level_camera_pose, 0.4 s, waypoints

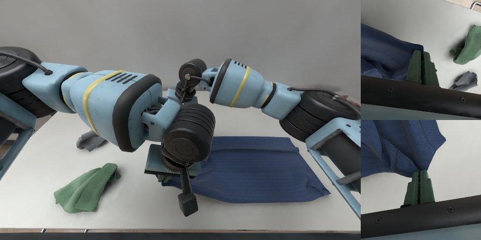R -28 363 359, -32 95 0, -95 -32 0, 2. L -46 351 124, -30 95 0, -95 -30 0, 4. Base. Head 0 46. Camera 1315, 0 72 70, 100 0 0
R493591340468595500405468500002 L489588281470595500405470500004 B500500500 E500500

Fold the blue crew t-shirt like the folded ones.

R493580340459591500409459500000 L489575281461592500408461500000
